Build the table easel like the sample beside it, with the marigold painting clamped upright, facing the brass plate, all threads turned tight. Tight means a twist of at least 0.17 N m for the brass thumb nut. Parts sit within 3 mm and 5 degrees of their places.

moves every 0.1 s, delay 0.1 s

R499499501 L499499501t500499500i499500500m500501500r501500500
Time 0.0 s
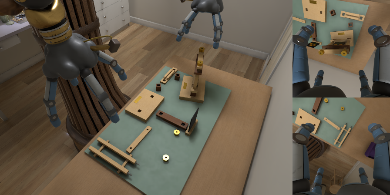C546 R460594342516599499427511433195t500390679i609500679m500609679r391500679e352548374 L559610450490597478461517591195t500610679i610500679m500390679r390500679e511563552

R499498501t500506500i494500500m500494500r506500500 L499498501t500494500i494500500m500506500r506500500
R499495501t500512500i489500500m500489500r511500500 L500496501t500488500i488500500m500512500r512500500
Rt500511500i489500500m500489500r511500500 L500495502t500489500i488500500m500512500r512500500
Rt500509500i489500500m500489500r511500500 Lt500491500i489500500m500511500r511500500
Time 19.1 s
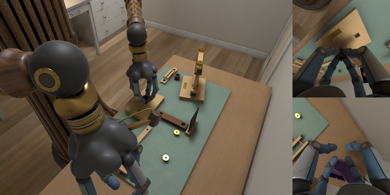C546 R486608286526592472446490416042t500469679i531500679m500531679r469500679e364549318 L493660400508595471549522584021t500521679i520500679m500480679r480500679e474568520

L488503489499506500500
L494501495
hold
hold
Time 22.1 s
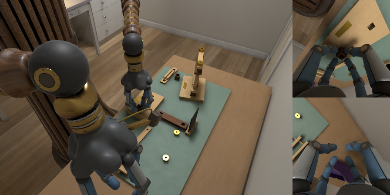C546 R486608286526592472446490416042t500469679i531500679m500531679r469500679e364549318 L489662395505597476557517580036t500528679i528500679m500472679r472500679e474569513

L505481512498501502500t500508500i508500500m500492500r493500500
L509484521497500504500t500512500i512500500m500489500r489500500
L514489532495500506500t500509500
L518493540494501507500i506500500
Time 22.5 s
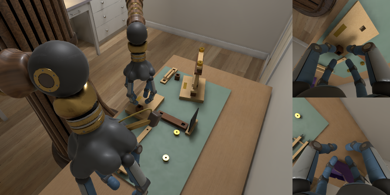C546 R486608286527592472446490416042t500469679i531500679m500531679r469500679e364549319 L492655403500596471557524579056t500538679i538500679m500463679r463500679e480565525

L521495546493501508500e516477548
L521496548493501509500m500499500e512476548
L521496548492501509500e511474545
L522496548492501509500e511473541
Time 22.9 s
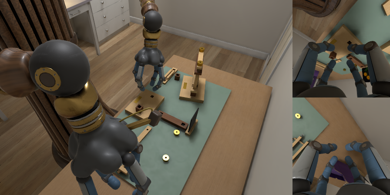C546 R486608286527592472446490416042t500469679i531500679m500531679r469500679e364549319 L501653423489591461554539575059t500540679i540500679m500461679r461500679e485554546

L522496548492501509500e509473536
L523497548493501509500e507475531
L525498545493501509500e504480524
L527499541492501509500e500488516
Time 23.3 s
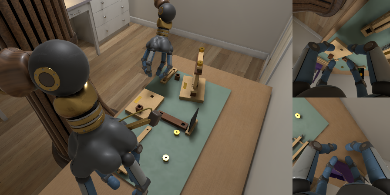C546 R486608286527592472446490416042t500469679i531500679m500531679r469500679e364549318 L510652443477584451549553569059t500540679i540500679m500460679r461500679e487544561

L530501535492501509500
L534504529492501509500
L539507522493501509500
L542509515493501508500
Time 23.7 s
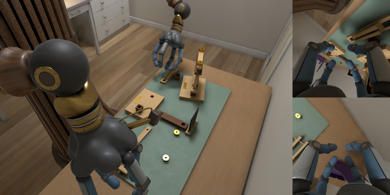C546 R486608287526592472446490416042t500469679i531500679m500531679r469500679e364549318 L525653456465574442542568561059t500540679i540500679m500460679r461500679e487545559

L540509510494501507500
L534508507495500505500
L523506505497500503500
L513504504499500502500
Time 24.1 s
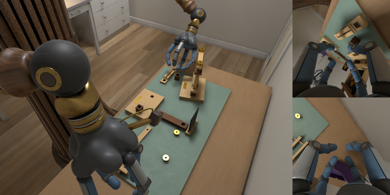C546 R486608286526592472446490416042t500469679i531500679m500531679r469500679e364549319 L540656460458565436536576554059t500540679i540500679m500460679r461500679e496548545

L505501502
hold
L499499500500500499500
hold
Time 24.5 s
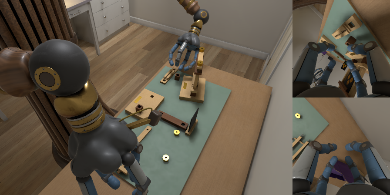C546 R486608286526592472446490416042t500469679i531500679m500531679r469500679e364549319 L542657460458564436535577554059t500540679i540500679m500460679r461500679e497548543

hold
hold
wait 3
L499500500
hold
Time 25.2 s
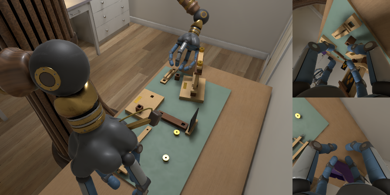C546 R486608286526592472446490416042t500469679i531500679m500531679r469500679e364549319 L542657460458564436536576554059t500540679i540500679m500460679r461500679e497548543

L499499500
hold
L499501500
L499504500
L499508500
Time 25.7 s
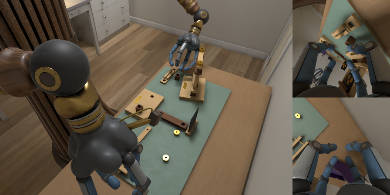C546 R486608286526592472446490416042t500469679i531500679m500531679r469500679e364549319 L542657460458564436535576554059t500540679i540500679m500460679r461500679e497548542

L499513500e506502485
L499515498e507503482
L498514497e505504482
L496510496e502504486
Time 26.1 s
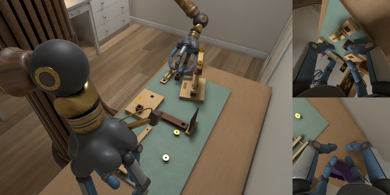C546 R486608286526592472446490416042t500469679i531500679m500531679r469500679e364549319 L542663459458564436535577553059t500540679i540500679m500460679r461500679e499550535

L495505494e500503493
L493501492e499502497
L493499491e499502499
L493499491e499502499
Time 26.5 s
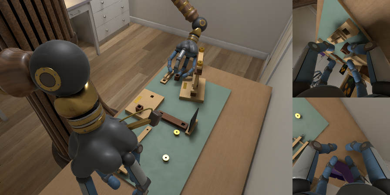C546 R486608286526592472446490416042t500469679i531500679m500531679r469500679e364549319 L540666456458564436535577554059t500540679i540500679m500460679r461500679e498551534

L493499491
L493499492
L493499492
L493499491
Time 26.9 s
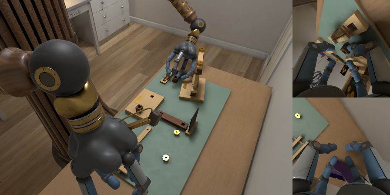C546 R486608286526592472446490416042t500469679i531500679m500531679r469500679e364549318 L537666452458565436536576554059t500540679i540500679m500460679r461500679e497552535

L493499491
L492499491
L492500491
L493500491
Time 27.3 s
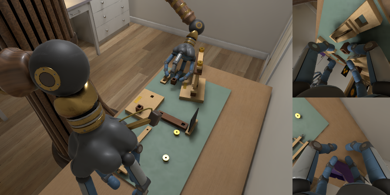C546 R486608286526592472446490416042t500469679i531500679m500531679r469500679e364549318 L534666447458565436536576554059t500540679i540500679m500460679r461500679e495553535

L493499491
L493499492e501500498
L492499492e502500497
L493499492e500501497
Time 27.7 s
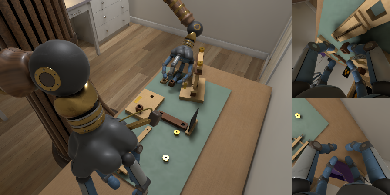C546 R486608286526592472446490416042t500469679i531500679m500531679r469500679e364549318 L531666443458565436536576554059t500540679i540500679m500460679r461500679e495554534

L493499491e499502496
L493499492e500502496
L493499492e500501497
L494496493
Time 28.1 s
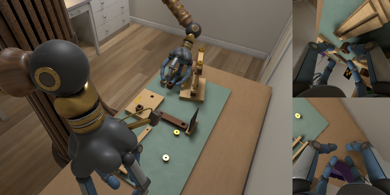C546 R486608286526592472446490416042t500469679i531500679m500531679r469500679e364549319 L529666439458564436536576554059t500540679i540500679m500460679r461500679e494554534

L497490497
L499485501
L500482503
L500484502
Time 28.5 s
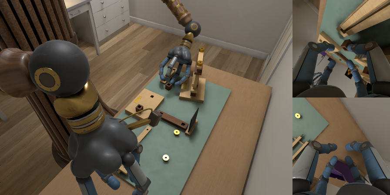C546 R486608286526592472446490416042t500469679i531500679m500531679r469500679e364549318 L528661438458565436536576554059t500540679i540500679m500460679r461500679e494553538

L500489502
L500493501
hold
hold
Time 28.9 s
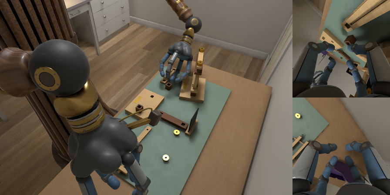C546 R486608286526592472446490416042t500469679i531500679m500531679r469500679e364549319 L528657438458565436536576554059t500540679i540500679m500460679r461500679e494552541

hold
L498499501502499498500t500494500i494500500m500506500r506500500
L498499501504499496500t500489500i489500500e503493509
L497499501507498492500t500495500i494500500m500506500r506500500
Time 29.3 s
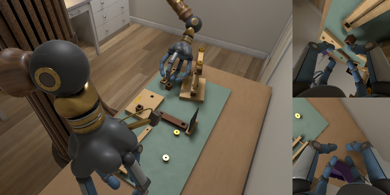C546 R486608286526592472446490416042t500469679i531500679m500531679r469500679e364549318 L528657438460567437537574556054t500537679i538500679m500463679r463500680e494551543

L496498501511497488500t500495500i494500500m500506500r507500500
L495497500513496485500i497500499m500503499r504500499
L495497500514495484500t500498500m500502500
L494498499514495485500t500498499i496500498m500504498r505500498
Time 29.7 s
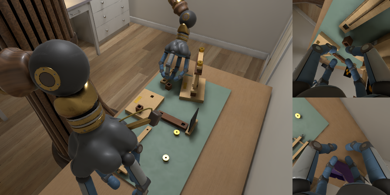C546 R486608286526592472446490416042t500469679i531500679m500531679r469500679e364549318 L527657439477583449546556569041t500530679i530500679m500469679r470500679e499542551

L495498499513496487500t500499500i499500500m500502500r501500500
L496498499510497489500
L498498499508497490500
L498499500506498493500
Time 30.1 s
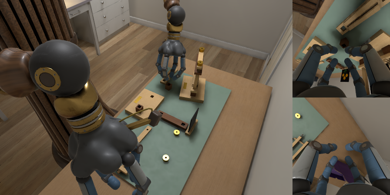C546 R486608286526592472446490416042t500469679i531500679m500531679r469500679e364549318 L526657438496593464550533580038t500529679i529500679m500471679r471500679e500541551

L499499501504499496500
L500500502502499498500
hold
L499500501
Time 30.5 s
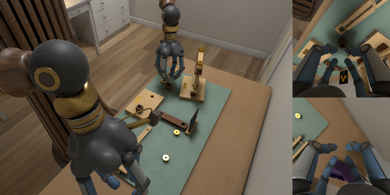C546 R486608286526592472446490416042t500469679i531500679m500531679r469500679e364549318 L526657438502595469550526582038t500529679i529500679m500471679r471500679e499543550

hold
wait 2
L499504501
L499510500
L500516500
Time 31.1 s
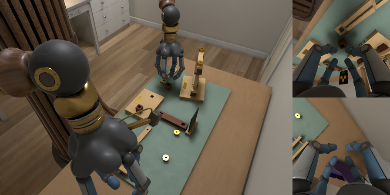C546 R486608286526592472446490416042t500469679i531500679m500531679r469500679e364549318 L526658438502595469550526582038t500529679i529500679m500471679r471500679e499543549

L500520500
L499519500
L499515500
L500512501
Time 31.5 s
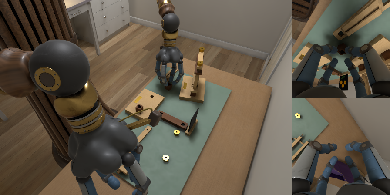C546 R486608286526592472446490416042t500469679i531500679m500531679r469500679e364549318 L526666438501595469550527582038t500529679i529500679m500471679r471500679e498546545

L499509501
L499506501
L500504501
hold
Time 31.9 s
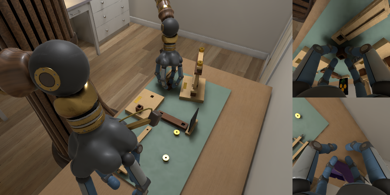C546 R486608286526592472446490416042t500469679i531500679m500531679r469500679e364549318 L526670438501595469550527582038t500529679i529500679m500471679r471500679e497548544

hold
L499499501t500497500i497500500m500502500r502500500
Lt500495500i495500500m500505500r504500500
Lt500495500r505500500
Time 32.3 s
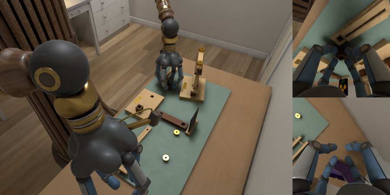C546 R486608286526592472446490416042t500469679i531500679m500531679r469500679e364549318 L526671438502595469550526582034t500526679i527500679m500472679r473500679e497548544

Lt500495500i495500500m500505500r505500500
Lt500495500i495500500m500505500r505500500
Lt500495500i495500500m500505500r505500500
Lt500500499i495500500m500501500r502500500
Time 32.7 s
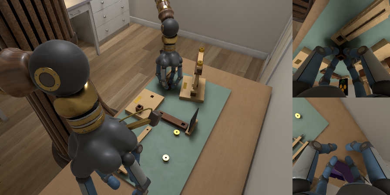C546 R486608286526592472446490416042t500469679i531500679m500531679r469500679e364549318 L526670438502595469550526582025t500521680i522500679m500477680r477500679e497548544

Lt500497498i497500498m500504498r504500498
Lt500493496i492500495m500510494r509500495
Lt500490495i488500492m500515492r514500492
Lt500492497i490500495m500511495r511500495
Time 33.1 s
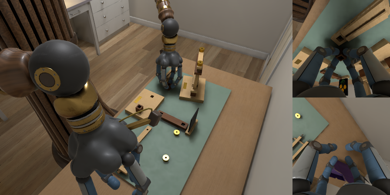C546 R486608286526592472446490416042t500469679i531500679m500531679r469500679e364549318 L526671438502595469550526582022t500520678i520500678m500478678r479500678e497548544

Lr510500495
hold
hold
L499493501
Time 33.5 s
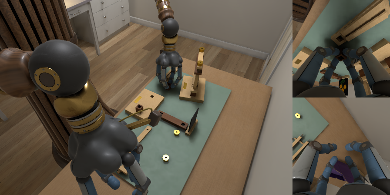C546 R486608286526592472446490416042t500469679i531500679m500531679r469500679e364549318 L526670438502595469550526582022t500520679i520500678m500478679r479500679e497548544

L498486500
L493480495t500492496i490501495m500511495r511500495
L485477488500501500500m500512494r511500494
L475477479500502500500i489501494r512499494
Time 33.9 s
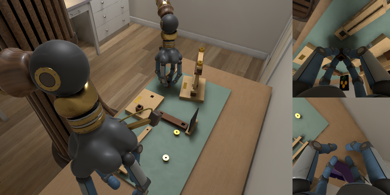C546 R486608286526592472446490416042t500469679i531500679m500531679r469500679e364549318 L523663435501595469551526582022t500520679i520500678m500478679r479500679e498546546

L467482472500503500500t500491494i488501493m500513493r513499493
L463494469500503500500t500490495i486501493m500514493r514499493
L465504471500503500500t500490495
L473507478t500490495
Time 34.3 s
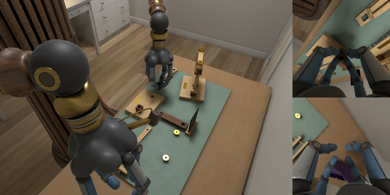C546 R486608286526592472446490416042t500469679i531500679m500531679r469500679e364549318 L509659422500595469554526580022t500520679i520500678m500479678r479500678e496551539

L483506487500501500500
L492503495
L497501500
hold
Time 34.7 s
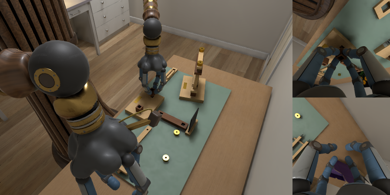C546 R486608286526592472446490416042t500469679i531500679m500531679r469500679e364549318 L504661418500595469555526580022t500520679i520500678m500479678r479500678e494554536

hold
hold
hold
L499500501501500500500
L499500501501499500500
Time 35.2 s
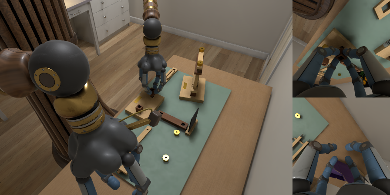C546 R486608286526592472446490416042t500469679i531500679m500531679r469500679e364549318 L504661419500595470555526580022t500520679i520500678m500479678r479500678e494554536

L500502500502498500500
L500503500503497500500
L499503501504496500500
L499504501504496500500
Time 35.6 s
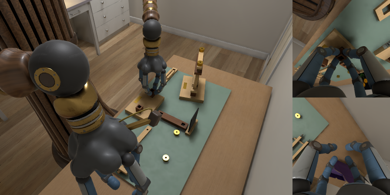C546 R486608286526592472446490416042t500469679i531500679m500531679r469500679e364549318 L504663418501596474551522583022t500520679i520500678m500479678r479500678e493555533

L499504501504496500500
L500504501504497500500
L500504501502498499500
L499504501t500492496i490501495m500510495r511500495
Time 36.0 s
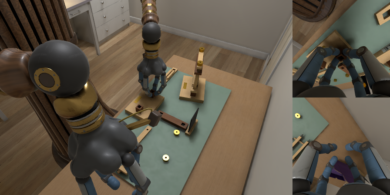C546 R486608286526592472446490416042t500469679i531500679m500531679r469500679e364549318 L504665418502598479547518586022t500520679i520500678m500479678r479500678e492557530

L499502501500500500500t500497498i497500498m500504498r504500498e496503497
Lt500501500i501500500m500499500r499500500
Lt500501500i501500500m500499500r499500500
Lt500502500i502500500m500498500r498500500
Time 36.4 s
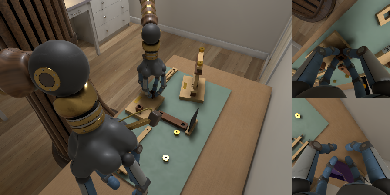C546 R486608286526592472446490416042t500469679i531500679m500531679r469500679e364549319 L504665418502598479547518586026t500522679i522500679m500476679r477500679e491558530

Lt500502500i502500500m500498500r498500500
Lt500506500i506500500m500495500r495500500
Li505500500
Lm500498500r497500500
Lm500499500
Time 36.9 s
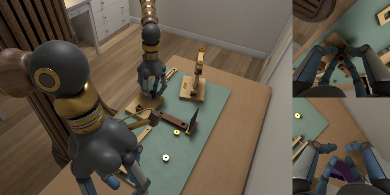C546 R486608286526592472446490416042t500469679i531500679m500531679r469500679e364549319 L504665418502598479547518586035t500527679i527500678m500472679r473500679e491558530

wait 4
L500499502
hold
L500500502
hold
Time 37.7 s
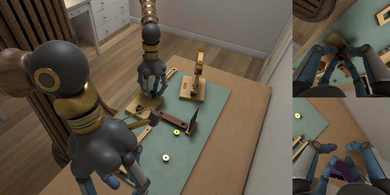C546 R486608286526592472446490416042t500469679i531500679m500531679r469500679e364549318 L504665419502598479547518586036t500528679i527500678m500472679r472500679e491558530

hold
L499496501
L499492501
L500486502
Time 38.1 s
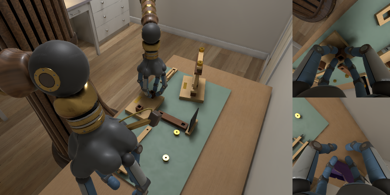C546 R486608286526592472446490416042t500469679i531500679m500531679r469500679e364549319 L504664419502598479547518586036t500528679i527500678m500472679r472500679e492557530

L501482503500499500500t500503500i503500500m500497500r497500500
L504482509500496499500t500508500i509500500m500492500r492500500
L508485517500493498500t500513500i514500500m500487500r486500500
L513490527499489498500t500514500i514500500m500486500r486500500
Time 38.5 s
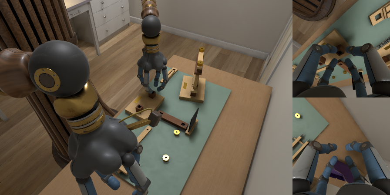C546 R486608286526592472446490416042t500469679i531500679m500531679r469500679e364549319 L507657422505598479542517589050t500535679i534500678m500466679r466500679e492555536

L518495534499485497500
L521498539500483496500
L521499540500483496500e479498528
L522500541499482495500
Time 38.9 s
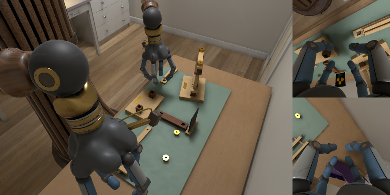C546 R486608286527592472446490416042t500469679i531500679m500531679r469500679e364549319 L516655439515597480520516597069t500545679i544500678m500456679r456500679e484553549

L522500540499482495500
L521500539500483496500
L519500536500484496500
L516500530500487497500
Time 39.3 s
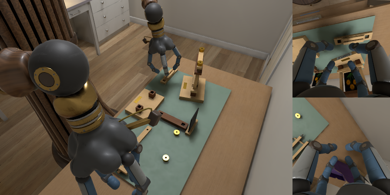C546 R486608286526592472446490416042t500469679i531500679m500531679r469500679e364549318 L525655456526595485495517598069t500545679i544500678m500456679r456500679e475552559

L512500523500490497500e485501507
L508500516500493498500
L504499509500496499500
L502499505501498499500
